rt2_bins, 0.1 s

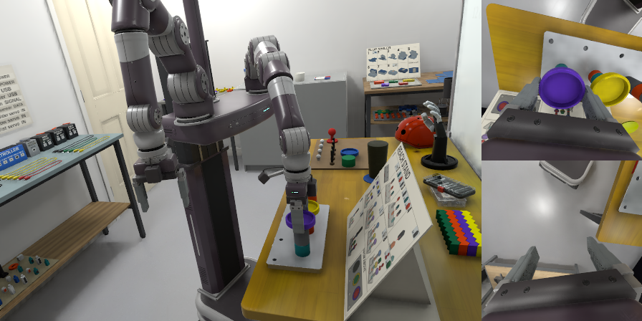R 174 -445 982, 0 -1 -100, 78 62 0, 94. L 422 -209 868, 0 0 -100, -35 94 0, 79. Base. Camera 814 -874 1364, -61 70 -37, 78 61 -13

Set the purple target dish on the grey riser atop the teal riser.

0 128 128 128 128 128 128 0 127 128 128 128 128 128 0 128 128 128
